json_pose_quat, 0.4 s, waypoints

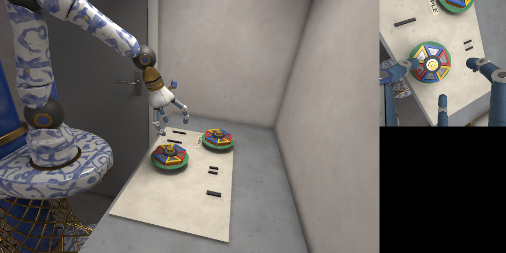R 432 164 186, 34 13 -93, 64 -76 13, 89, tips 0 -52 147, 46 26 146, -45 26 147. Base. Camera 624 -524 561, -15 87 -47, 97 21 8
{"arm": {"position": [0.432, 0.164, 0.186], "rotation": [0.002, -0.919, -0.346, -0.188], "gripper": 0.089, "thumb": [0.000, -0.052, 0.147], "index": [0.046, 0.026, 0.146], "middle": [-0.045, 0.026, 0.147]}, "base": [0.000, 0.000, 0.000]}

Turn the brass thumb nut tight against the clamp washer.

{"arm": {"position": [0.432, 0.163, 0.197], "rotation": [0.002, -0.903, -0.373, -0.213], "gripper": 0.100, "thumb": [0.000, -0.057, 0.147], "index": [0.051, 0.029, 0.147], "middle": [-0.050, 0.029, 0.147]}}
